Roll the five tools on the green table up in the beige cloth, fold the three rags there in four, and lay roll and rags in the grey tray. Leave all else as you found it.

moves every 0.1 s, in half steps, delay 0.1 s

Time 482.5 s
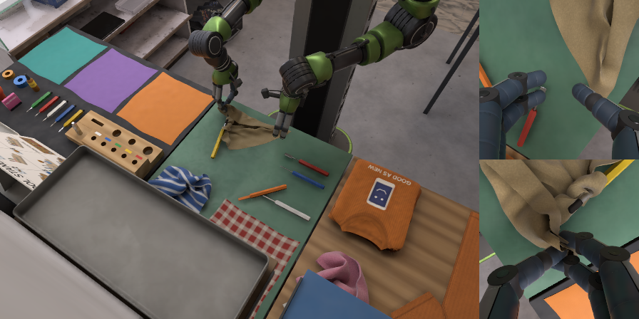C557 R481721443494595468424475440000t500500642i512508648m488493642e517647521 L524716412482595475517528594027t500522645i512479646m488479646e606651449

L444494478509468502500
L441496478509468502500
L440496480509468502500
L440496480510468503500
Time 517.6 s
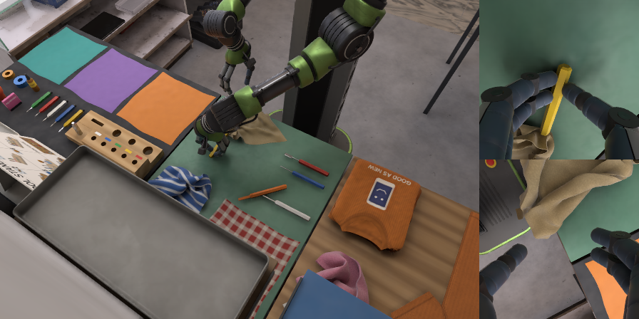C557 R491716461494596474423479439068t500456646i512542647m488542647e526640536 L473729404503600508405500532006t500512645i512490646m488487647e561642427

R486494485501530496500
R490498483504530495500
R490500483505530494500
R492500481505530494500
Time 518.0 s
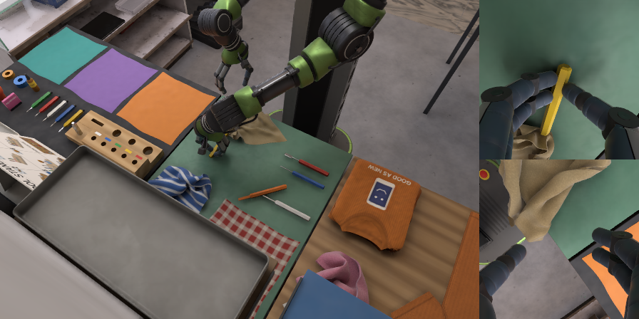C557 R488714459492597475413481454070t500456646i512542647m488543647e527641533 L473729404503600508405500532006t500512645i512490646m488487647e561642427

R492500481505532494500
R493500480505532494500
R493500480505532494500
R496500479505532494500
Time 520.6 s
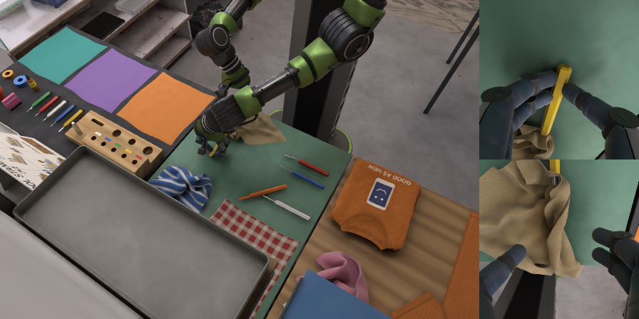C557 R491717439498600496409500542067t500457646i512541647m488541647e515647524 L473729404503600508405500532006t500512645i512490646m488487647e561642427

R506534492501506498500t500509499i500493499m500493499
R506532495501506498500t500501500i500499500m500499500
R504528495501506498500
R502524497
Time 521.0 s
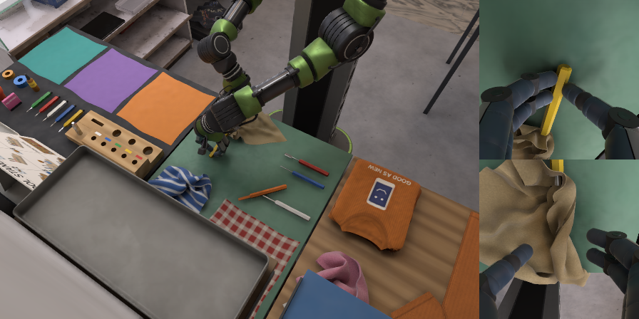C557 R492723438499600497411500545056t500463645i512536647m488536646e514647523 L473729404503600508405500532006t500511645i512490646m488487647e561642427

R500522497i500501500
R501520498
R500520500503500500500
R500518500
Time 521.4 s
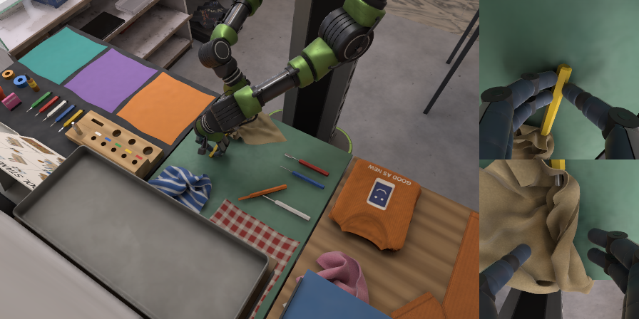C557 R492727438499600497411500546060t500461646i512538647m488538647e513648522 L473729404503600508405500532006t500511645i512490646m488487647e561642427

R500516500
hold
hold
hold
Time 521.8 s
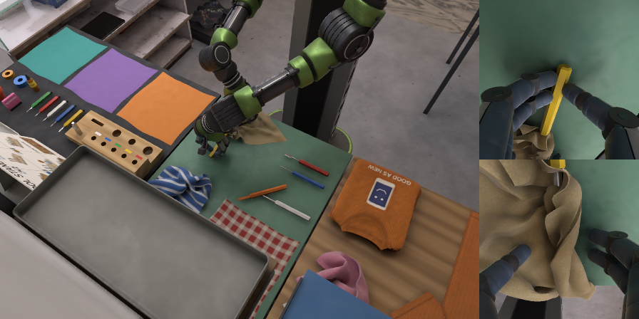C557 R492729438499600498411500546060t500461646i512538647m488538647e513648521 L473729404503600508405500532006t500512645i512490646m488487647e561642427

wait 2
Rt500503500i500497500m500497500
Rt500505500i500495500m500495500
Ri500495500
Rt500505500i500495500m500495500
Rt500505500i500495500m500495500
Rt500505500i500495500m500495500
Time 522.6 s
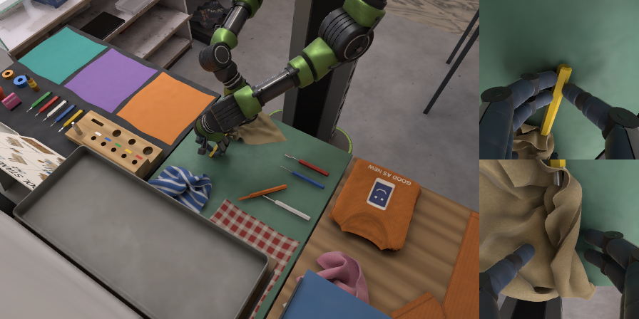C557 R492729438499600498411500546050t500466646i512533647m488533647e513648521 L473729404503600508405500532006t500512645i512490646m488487647e561642427

Rt500506500i500495500m500495500
Rt500506500i500494500m500495500
Rt500506500i500494500m500495500
Rt500506500i500494500m500495500
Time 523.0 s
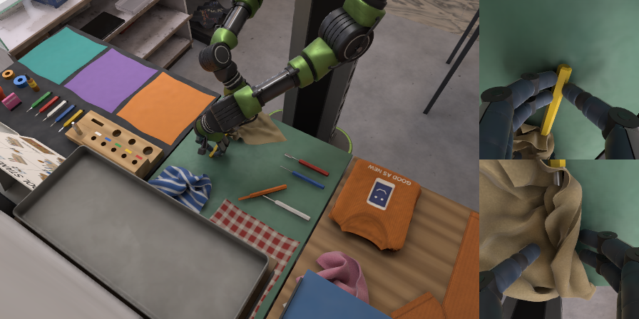C557 R492729438499600498411500546036t500473646i512526647m488527647e513648521 L473729404503600508405500532006t500512645i512490646m488487647e561642427

Rt500506500i500494500m500495500
Rt500506500i500494500m500495500
Rt500506500i500494500m500495500
Rt500506500i500494500m500495500
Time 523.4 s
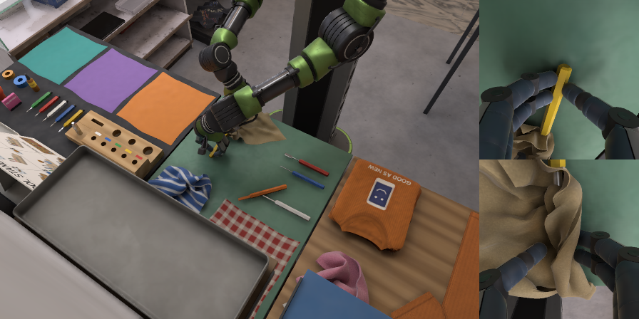C557 R492729438499600498411500546023t500480646i512520647m488521647e513648521 L473729404503600508405500532006t500512645i512490646m488487647e561642427

Rt500506500i500494500m500495500
Rt500506500i500494500m500495500
Rt500506500i500494500m500495500
Rt500506500i500494500m500495500
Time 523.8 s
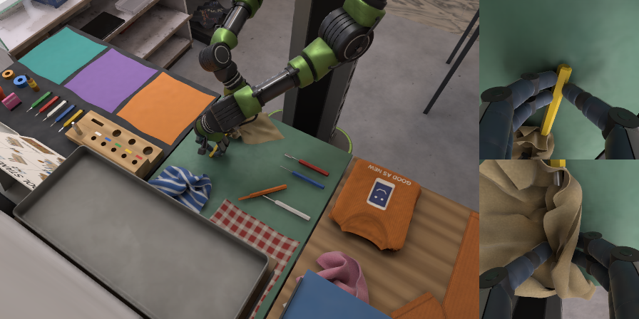C557 R492729438499600498411500546011t500487646i512513647m488516647e513648521 L473729404503600508405500532006t500512645i512490646m488487647e561642427

Rt500506500i500494500m500494500
Rt500506500i500494500m500494500
Rt500506499i500494499m500494499
Rt500507499i500493499m500494499
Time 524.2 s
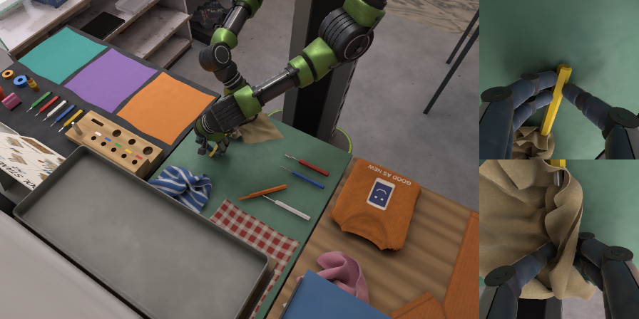C557 R492729438499600498411500546000t500492646i512508647m488511647e513648521 L473729404503600508405500532006t500512645i512490646m488487647e561642427

Ri500493499m500494499
Rt500502499
R500502500i500497498m500493499
Rm500493499
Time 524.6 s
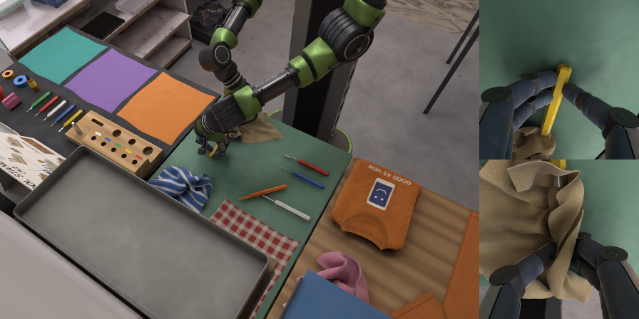C557 R492729438499600498411500546000t500493647i512506649m488508648e513648521 L473729404503600508405500532006t500512645i512490646m488487647e561642427

Rm500493499
Rt500514493i500488495m500490495
Rt500526485i500478489m500481489
Rt500535474i500470482m500473482
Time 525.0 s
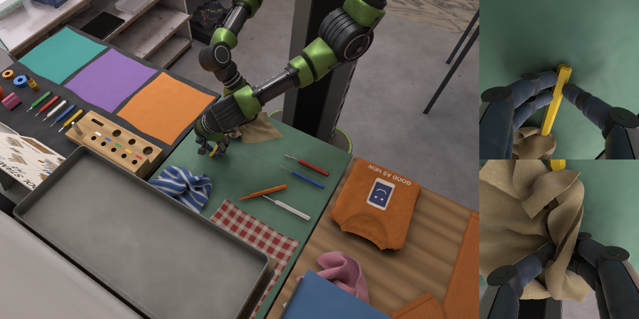C557 R492729438499600498411500546000t500493646i512505647m488506648e513648521 L473729404503600508405500532006t500512645i512490646m488487647e561642427

Rt500535475
hold
Ri500472483m500473484
hold
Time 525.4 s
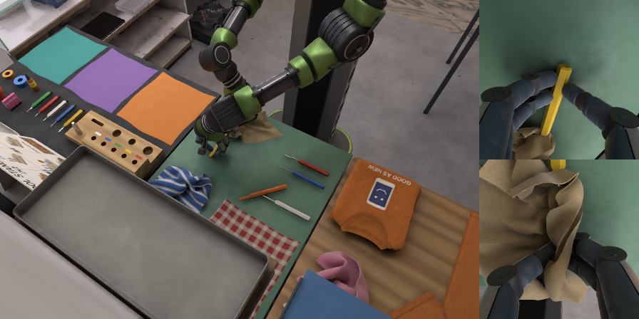C557 R492729438499600498411500546000t500494646i512504647m488505647e513648521 L473729404503600508405500532006t500512645i512490646m488487647e561642427

hold
hold
hold
hold
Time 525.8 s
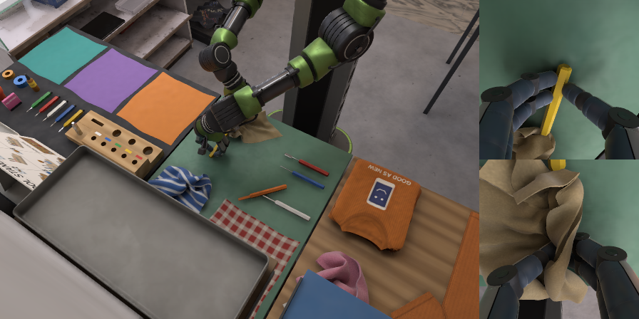C557 R492729438499600498411500546000t500494646i512504647m488505647e513648521 L473729404503600508405500532006t500512645i512490646m488487647e561642427

hold
hold
hold
hold
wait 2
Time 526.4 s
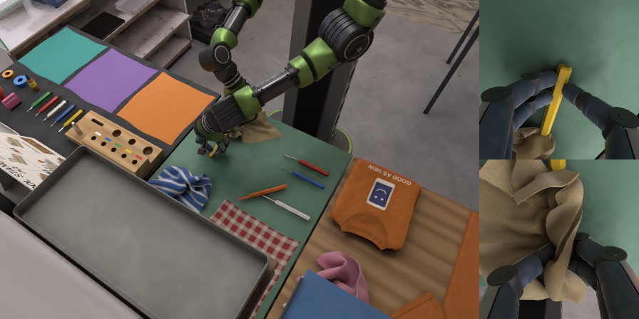C557 R492729438499600498411500546000t500494646i512504647m488505647e513648521 L473729404503600508405500532006t500512645i512490646m488487647e561642427

hold
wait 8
R502500504
R506498509
R508498513
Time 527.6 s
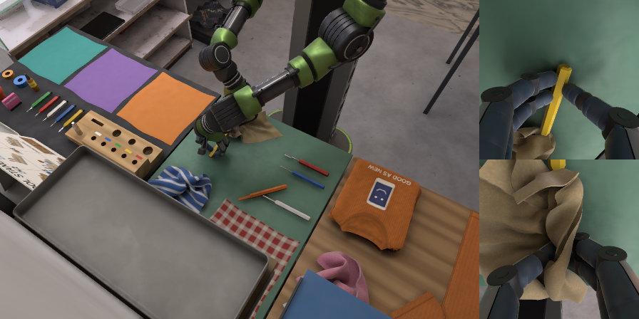C557 R492729438499600498411500546000t500494646i512504647m488505647e513648521 L473729404503600508405500532006t500511645i512490646m488487647e561642427

R509496514
R508496513
R508494513
hold
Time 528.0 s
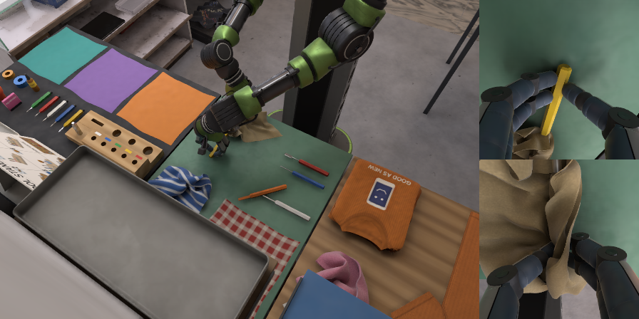C557 R493728441499600498411500546000t500494646i512503647m488505647e514647524 L473729404503600508405500532006t500511645i512490646m488487647e561642427

R504498508
hold
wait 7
R504500505
R507500510
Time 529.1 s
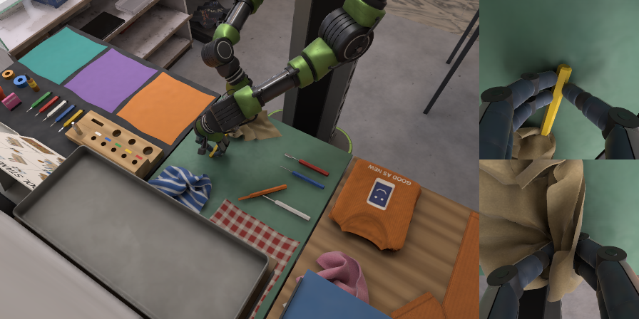C557 R494728441499600498411500546000t500494646i512503647m488505647e515647524 L473729404503600508405500532006t500511645i512490646m488487647e561642427

R511500516
R510500517
R509500514
hold
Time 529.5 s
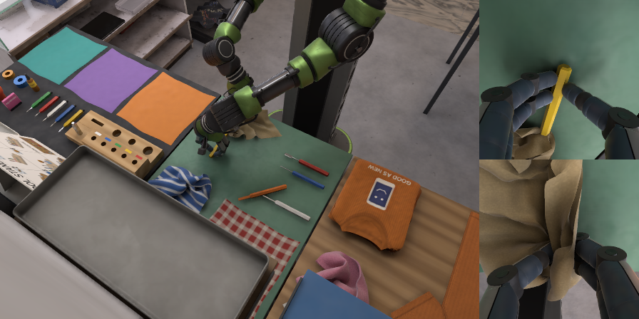C557 R495728443499600498411500546000t500494646i512503647m488505647e516646526 L473729404503600508405500532006t500511645i512490646m488487647e561642427

hold
hold
hold
hold
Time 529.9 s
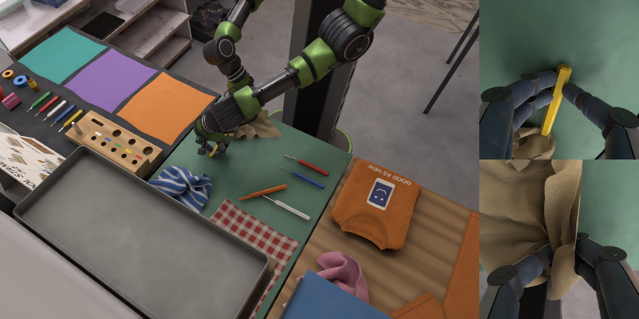C557 R495728443499600498411500546000t500494645i512503647m488505647e516646526 L473729404503600508405500532006t500511645i512490646m488487647e561642427

hold
hold
hold
R508502513
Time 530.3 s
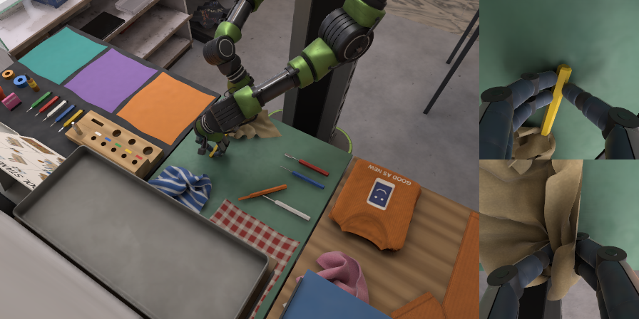C557 R495728443499600498411500546000t500494645i512503647m488505647e516646526 L473729404503600508405500532006t500511645i512490646m488487647e561642427

R511502518
R513502522
R515500524
hold
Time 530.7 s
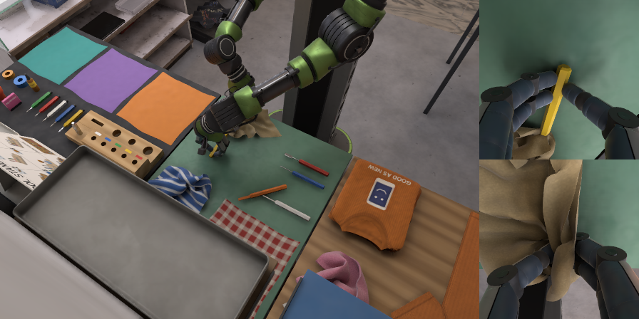C557 R495728444499600497411500546000t500495645i512503647m488505647e516646527 L473729404503600509405500532006t500511645i512489647m488487647e561642427

Rt500533476
R508502513
hold
hold
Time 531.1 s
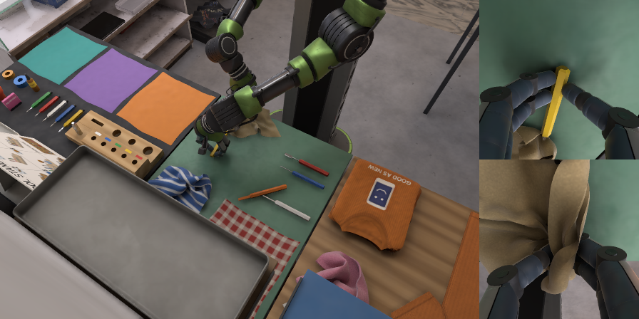C557 R497728447499600498411500546000t500495645i512503647m488505647e517645529 L473729404503600508405500532007t500511645i512488647m488486647e561642428

hold
R500500497
hold
hold
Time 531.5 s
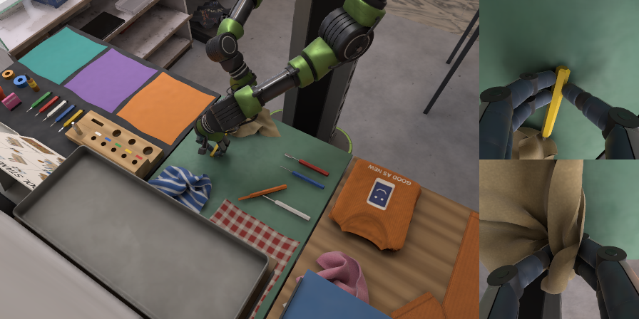C557 R497728447499600498411500546000t500495645i512503647m488505647e517645529 L473729404503600508405500532007t500511645i512488647m488486647e561642428

hold
hold
hold
hold
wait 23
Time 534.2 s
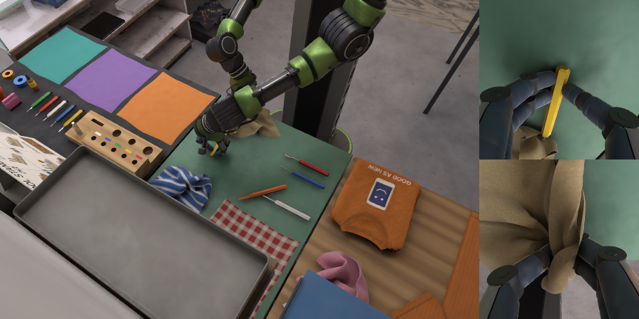C557 R497728447499600498411500546000t500495645i512503647m488505647e517645529 L473729404503600508405500532007t500511645i512488647m488486647e561642427

hold
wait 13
R502500504501496498500
R504498508501492498500
R504498511501490498500
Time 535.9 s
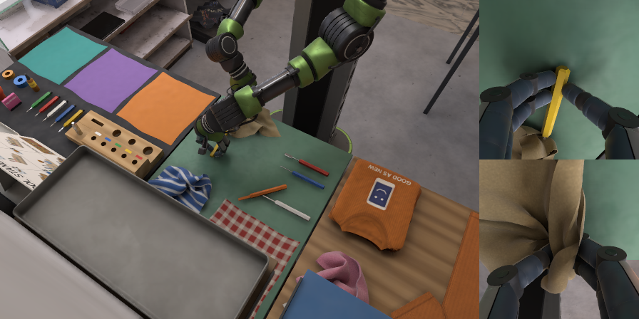C557 R497728447500600499410500544000t500495645i512503647m488505647e517645529 L473729404503600508405500532007t500511645i512488647m488486647e561642427

R504498511503490500500
R504498511503488500500
R506498509503490500500
R504498508501492498500
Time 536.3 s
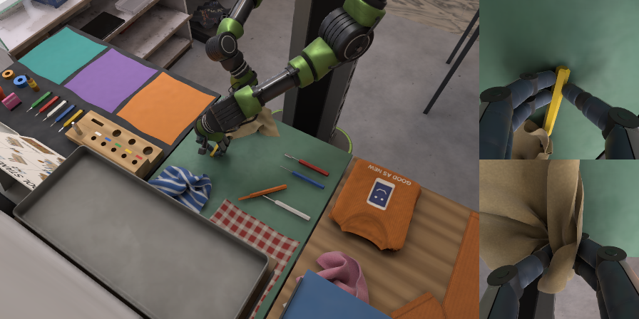C557 R498728449500600500407500538000t500495645i512503647m488505647e517645529 L473729404503600508405500532007t500511645i512488647m488486647e561642427

R502500504
hold
hold
hold
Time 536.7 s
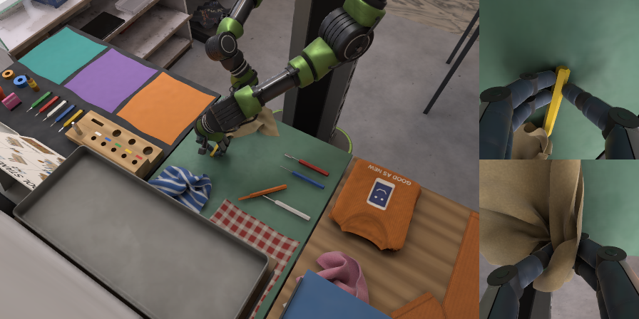C557 R498728450501600500407501536000t500495645i512503647m488505647e517645529 L473729404503600508405500532007t500511645i512488647m488486647e561642427

hold
hold
hold
hold
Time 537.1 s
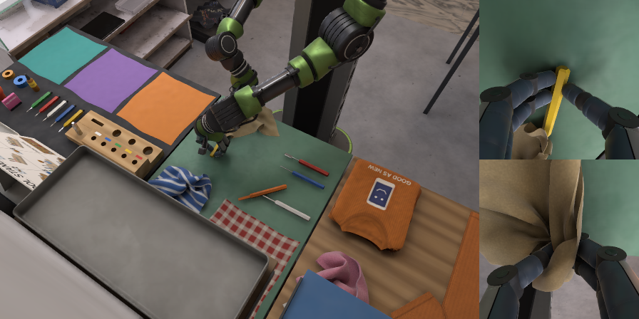C557 R498728450501600500407501536000t500495645i512503647m488505647e517645529 L473729404503600508405500532007t500511645i512488647m488486647e561642427

hold
hold
R502500504
R504500508
R504500511
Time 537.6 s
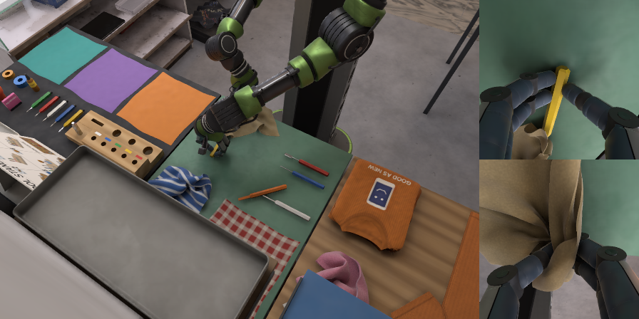C557 R498728451501600500407501536000t500495645i512503647m488505647e518644530 L473729404503600508405500532007t500511645i512488647m488486647e561642427

R504500511
R503500512
R505500514
hold
